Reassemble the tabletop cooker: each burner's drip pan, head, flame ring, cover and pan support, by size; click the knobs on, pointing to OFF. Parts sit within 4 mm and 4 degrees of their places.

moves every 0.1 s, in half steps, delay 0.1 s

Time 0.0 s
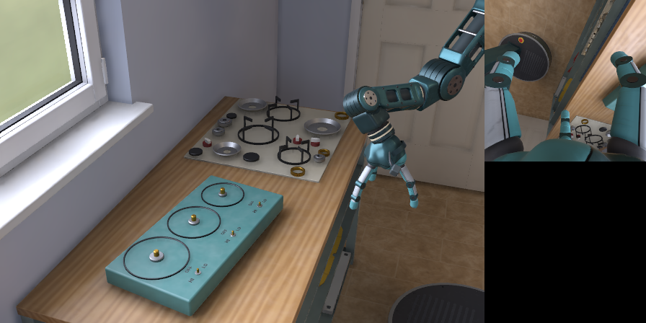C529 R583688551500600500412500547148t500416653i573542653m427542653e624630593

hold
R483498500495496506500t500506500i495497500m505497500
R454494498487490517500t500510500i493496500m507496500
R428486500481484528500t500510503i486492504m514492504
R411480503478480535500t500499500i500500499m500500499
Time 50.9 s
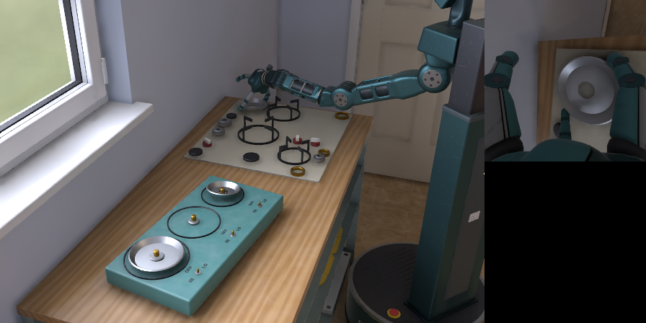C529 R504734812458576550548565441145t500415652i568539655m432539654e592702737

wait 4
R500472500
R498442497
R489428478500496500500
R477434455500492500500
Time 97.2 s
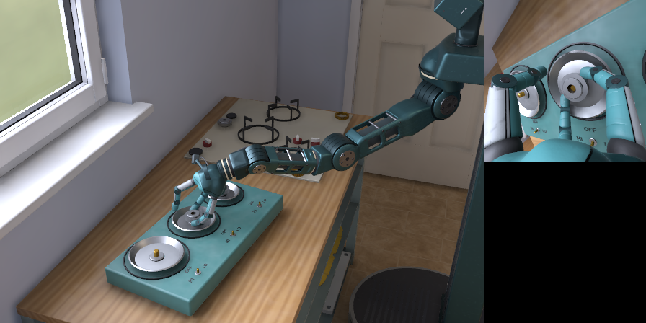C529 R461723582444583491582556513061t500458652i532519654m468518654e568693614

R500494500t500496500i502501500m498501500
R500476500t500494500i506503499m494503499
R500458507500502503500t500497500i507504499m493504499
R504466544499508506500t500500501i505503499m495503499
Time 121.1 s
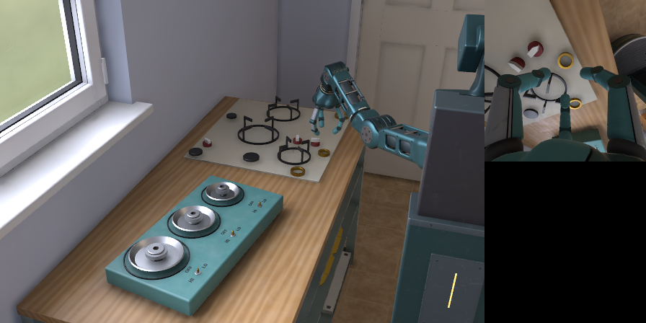C529 R570721703500600500516500401055t500465652i531518653m470518653e599687630

R509584506
R506580505
R501562502
R500542500
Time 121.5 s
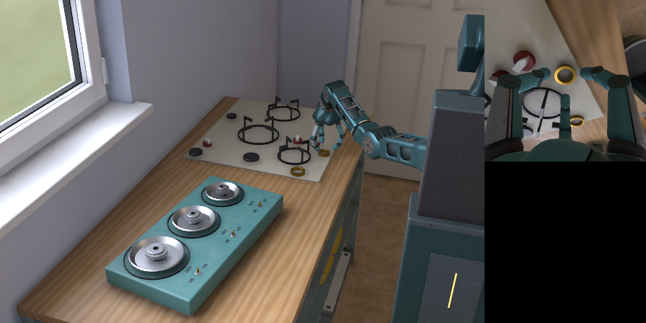C529 R571737704500600500516500401055t500465652i531518653m470518653e601694628

R500528500
R500514500
hold
hold
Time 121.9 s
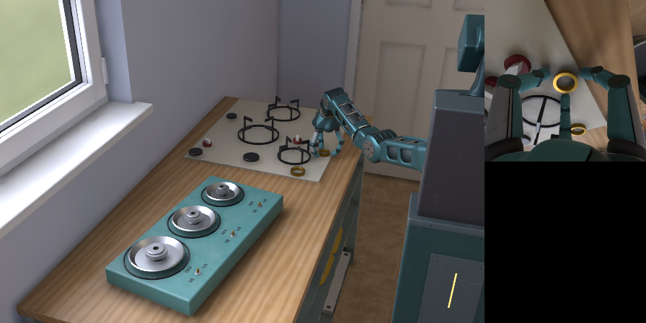C529 R571741704500600500516500401054t500465652i531518653m470517652e601696627

Rt500506500i495497500m504497500
Rt500511500i490494500m509495500
Rt500512500i489494500m510494500
Rt500512500i495497500m510494500
Rt500501499i496498498m501499499
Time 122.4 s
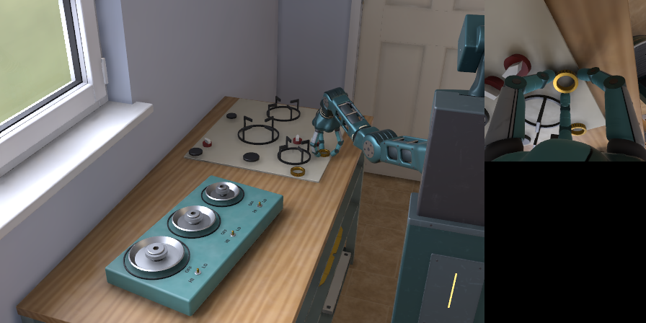C529 R571741704500600500516500401039t500475653i526515654m476514653e601696627

Rt500506497i488493495m508495496
Rt500511494i480489491m516491492
Rt500516493i476486488m521488490
R498488501m520489490
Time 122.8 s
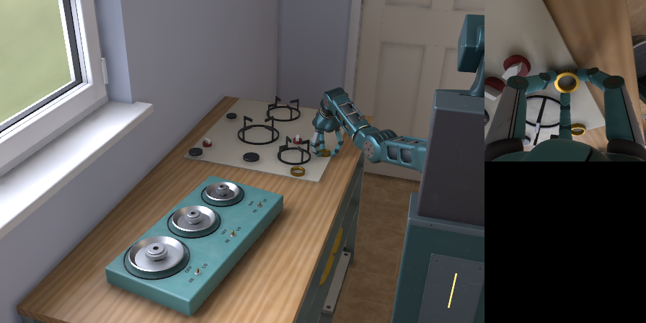C529 R571741704500600500516500401037t500476652i526515653m477513652e601696627

R498460501t500514494
R489434495500498500500
R473422483500496500500t500509496i484491493m514493494
R449436470500492500500t500511495i482490492m516491493
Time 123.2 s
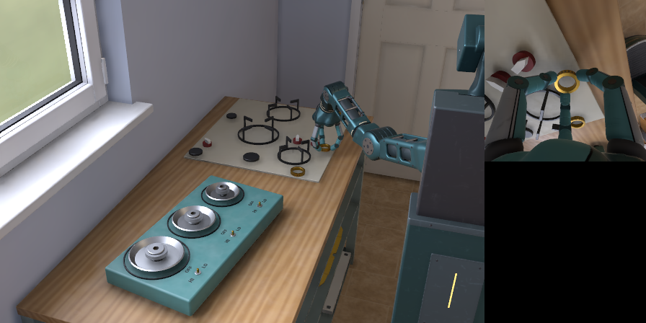C529 R570731703500600500517500401036t500477652i525514653m477513652e599692628

R427464457500488500500t500513495i480489491m518490492
R414486449499484498500t500514494i478488489m520489490
R410492447499484498500i478488489m520489490
R411492445500484500500i478488489m520489490
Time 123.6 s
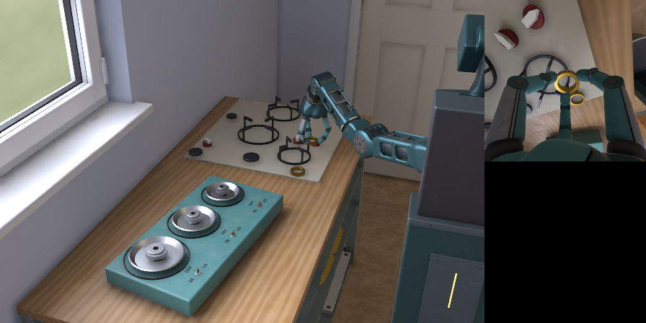C529 R553724693500600500527500404036t500476652i525514653m477513652e589690623

R413492444498484501500m520489490
R415492440498484501500
R417492436500484500500
R419492432501484502500
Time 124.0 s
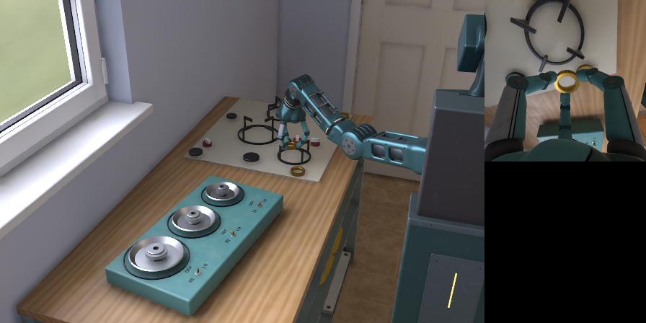C529 R534722681500600500538500408036t500476652i525514653m477513652e579688616

R423492430501486502500
R427492429500486500500
R427492427498484501500
R430492423498484501500
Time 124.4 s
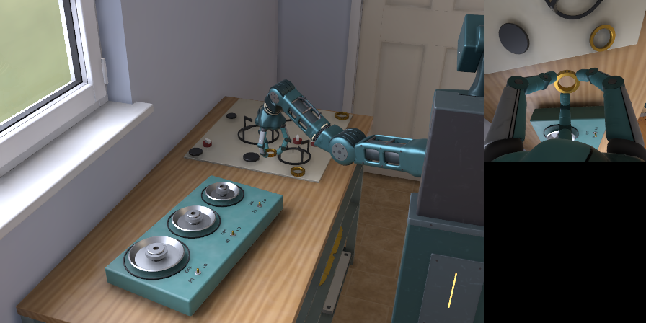C529 R516721665500600500549500413036t500476652i525514653m477513652e570686608

R433492420500484500500
R436492418500484500500
R439492416500484500500
R443492413500484500500
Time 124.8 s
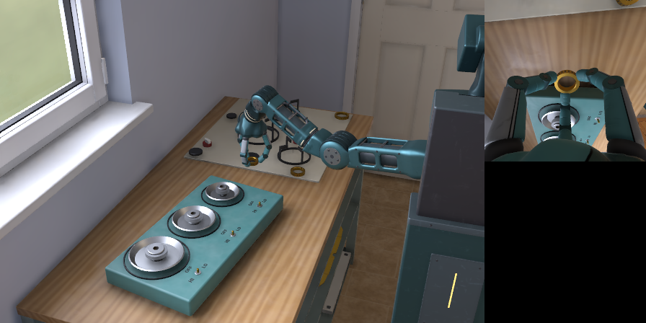C529 R501719647500600500559500420036t500476652i525514653m477513652e563685598

R446492411498486501500
R449492411498486501500i478489490m520489490
R450492413500484500500i478489490m520489490
R456494425500486500500i478489490m520489490
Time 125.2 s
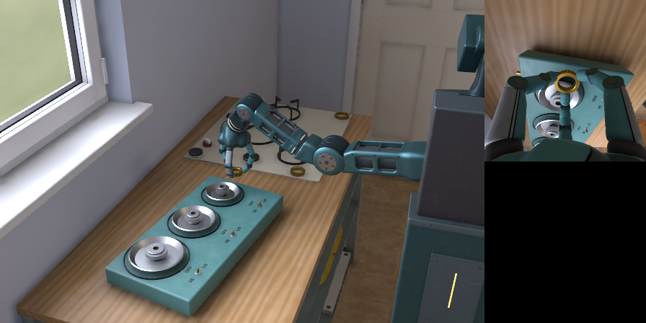C529 R489718628500600500568500427036t500476652i525514653m477513652e557682588

R468494445500490500500i478489490m520489490
R482496468i478489490m520489490
R493498487i478489490m520489490
Ri478489490m520489490
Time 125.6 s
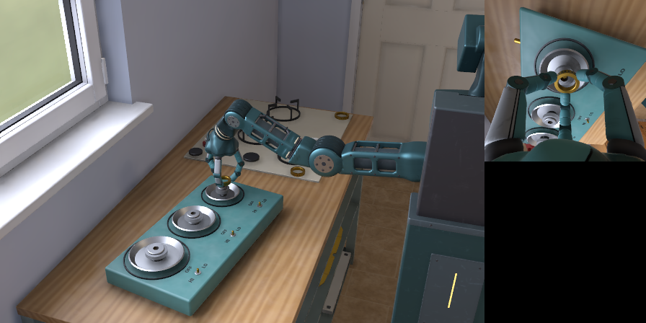C529 R483717617500600500573500431036t500476652i525514653m477513652e555680583

Ri478489490m520489490
Ri478489490m520489490
R498504501i478489490m520489490
R496512501i478489490m520489490
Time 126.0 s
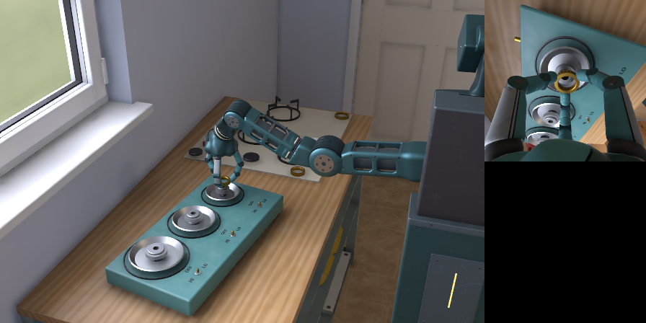C529 R483717618500600500573500431036t500476652i525514653m477513652e555679584

R496518501i478489490m520489490
R497522500i478489490m521489490
R500520500i478489490m521489490
Ri478489490m521489490
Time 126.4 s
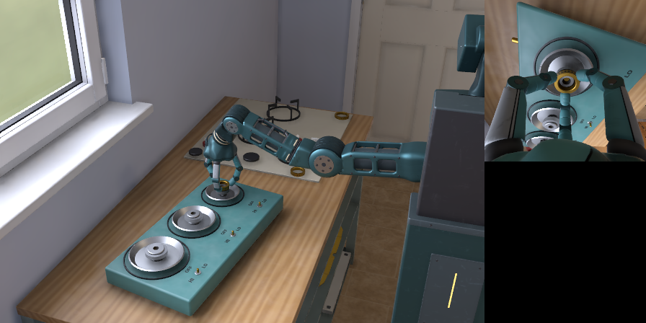C529 R482722618500600500573500431036t500477652i525514653m477513652e555681583

R500502500i477489490m521489490
Ri478489490m521489490
Ri477489490m521490490
Rt500507497i488494496m511494496
Rt500501500i499500500m501500500
R500500500t500499500i501500500m499500500
Rt500498500i501501500m499501500
R500492500t500498500i501501500m499501500
R500480500t500498500i502501500m498501500
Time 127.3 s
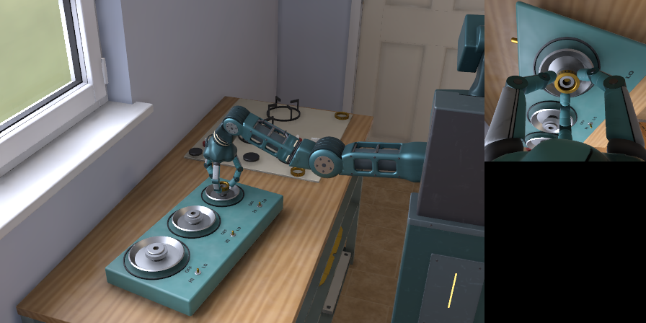C529 R482721618500600500573500431041t500474652i527516653m475514652e555680583

R514476517500504500500t500492500i506503499m494504500
R541484547500510500500t500492500i504502499
R563494570500516500500t500493500
R568498577500518500500
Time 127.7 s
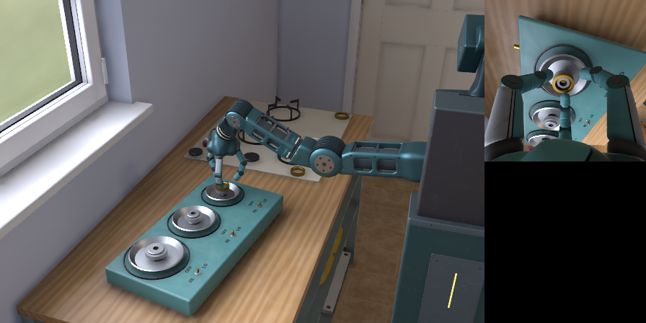C529 R488718624500600500569500427053t500466652i531518652m470517652e558685588

R569498576500518500500
R570496573500518500500
R571496572499518498500
R575496570499518498500
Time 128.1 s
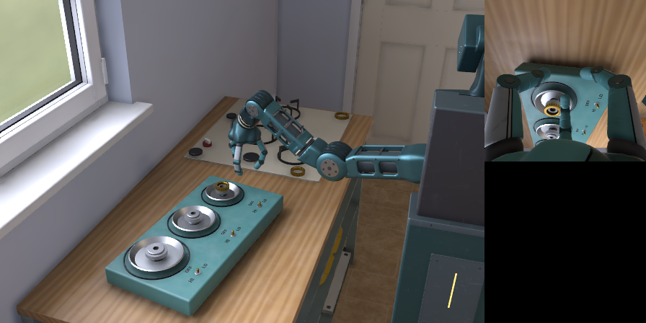C529 R503717641499600500558501418055t500464652i531518652m469518652e565691598

R576496568500518500500
R578498564502518499500
R583496561500518497500
R584496558499518498500
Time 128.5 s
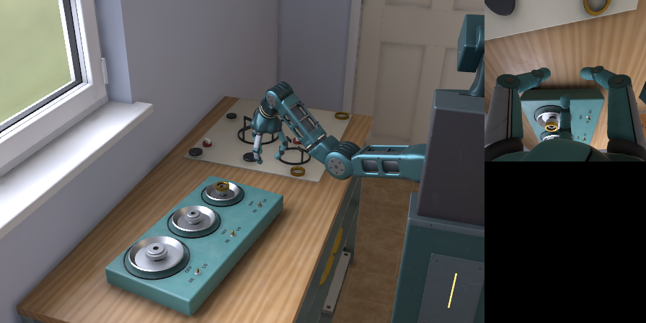C529 R521716656500600500546500411055t500464652i531518652m469518652e573696606

R582496556500518500500
R583498554500518500500
R572496545500516500500
R551496533499512498500
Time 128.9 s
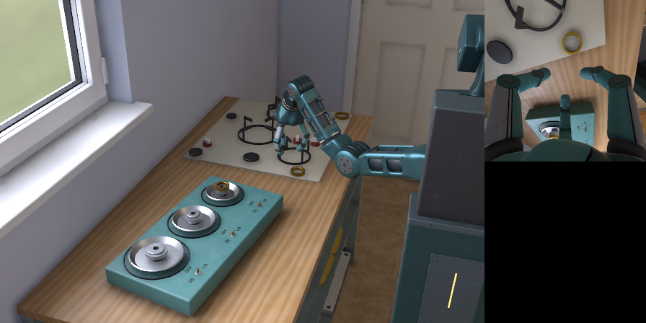C529 R539715668499600500533500406055t500464652i531518652m469518652e581699613

R530498518500506497500
R512500506
hold
hold
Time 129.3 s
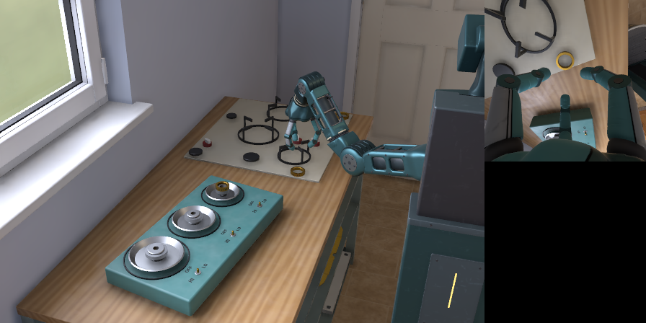C529 R545715671500600500529500404055t500464652i531518652m469518652e583699615

R500516500t500496500i503502500m497502500
R500534500
R500560500
R498580501
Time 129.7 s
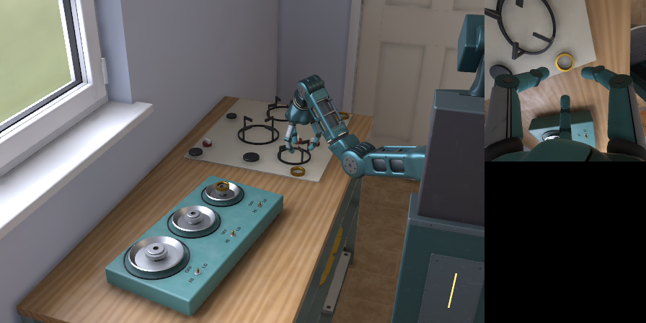C529 R545720671500600500529500404061t500461652i534519652m466519652e584703613

R500586500
R500576500
R500556500
R500536500
